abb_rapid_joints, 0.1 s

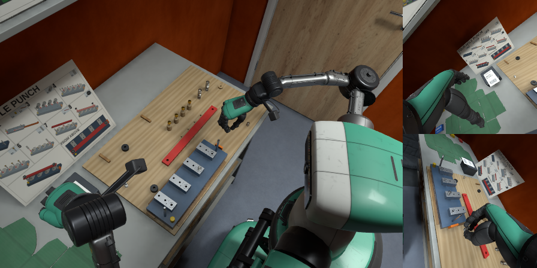R joints 131 83 -110 134 96 -59 7, 412 -191 988, 0 -1 -100, 71 70 0, 5, tips 15 36 124, 24 57 126, 6 55 125, -10 42 59, -22 41 54. L joints 104 60 -41 96 75 -110 26, 491 338 1221, 0 0 -100, -100 0 0, 96, tips 15 12 123, 21 -106 124, 4 -106 125, -13 -107 122, -28 -104 102. Torso joints 206. Base. Camera 228 394 1813, 25 -50 -83, -83 -55 8
T_ROB_R: MoveAbsJ [131.3,82.9,-110.0,133.6,96.2,-59.0,6.7], vmax, fine, tool0;
T_ROB_R: g_MoveTo 4.6;
T_ROB_R: Set_thumb [14.6,36.3,124.4];
T_ROB_R: Set_index [23.6,56.6,125.8];
T_ROB_R: Set_middle [6.4,55.2,125.1];
T_ROB_R: Set_ring [-9.9,41.8,59.4];
T_ROB_R: Set_little [-21.9,41.0,53.6];
T_ROB_L: MoveAbsJ [103.8,60.1,-40.9,95.9,75.4,-110.5,26.2], vmax, fine, tool0;
T_ROB_L: g_MoveTo 96.0;
T_ROB_L: Set_thumb [15.1,12.0,123.1];
T_ROB_L: Set_index [21.1,-105.7,124.2];
T_ROB_L: Set_middle [4.0,-106.2,125.3];
T_ROB_L: Set_ring [-12.5,-106.9,121.5];
T_ROB_L: Set_little [-28.1,-104.4,102.2];
Set_torso [206.2];
Set_base [0.0,0.0,0.0];

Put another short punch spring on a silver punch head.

T_ROB_R: MoveAbsJ [136.7,70.2,-115.2,132.9,93.7,-53.6,19.3], vmax, fine, tool0;
T_ROB_R: g_MoveTo 0.0;
T_ROB_R: Set_thumb [15.0,40.4,123.0];
T_ROB_R: Set_index [22.8,52.8,124.7];
T_ROB_R: Set_middle [6.3,53.4,124.2];
T_ROB_R: Set_ring [-10.0,41.9,59.4];
T_ROB_R: Set_little [-21.6,41.0,53.4];
T_ROB_L: MoveAbsJ [103.7,60.1,-40.9,95.9,75.4,-110.4,26.2], vmax, fine, tool0;
Set_base [0.1,0.1,0.0];
